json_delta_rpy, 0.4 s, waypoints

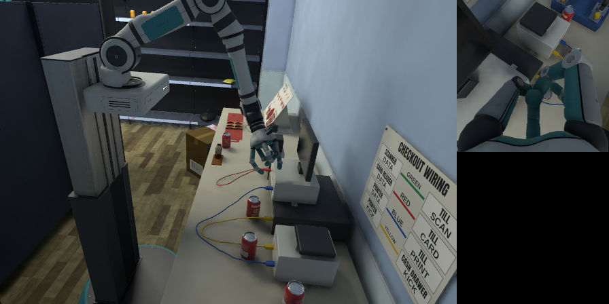R 625 -65 237, 40 -58 -71, -81 13 -56, 38, tips 0 16 122, 19 -10 106, 26 34 147, 14 -18 88, -41 -13 146. Base. Camera 512 -971 760, -5 88 -46, 99 9 5

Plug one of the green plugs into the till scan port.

{"arm": {"position": {"x": 0.1, "y": 0.5, "z": -0.1}, "rotation": {"roll": -0.1, "pitch": 0.0, "yaw": 0.0}, "thumb": {"thumb_x": 0.0, "thumb_y": 2.3, "thumb_z": -2.8}, "index": {"index_x": -0.1, "index_y": 0.0, "index_z": -0.8}, "middle": {"middle_x": 0.2, "middle_y": -0.4, "middle_z": -0.1}, "ring": {"ring_x": -0.9, "ring_y": 0.1, "ring_z": 4.3}, "little": {"little_x": 0.5, "little_y": -0.6, "little_z": 0.7}}, "base": {"forward": -4.4, "left": 71.7, "turn_left": 0.1}}
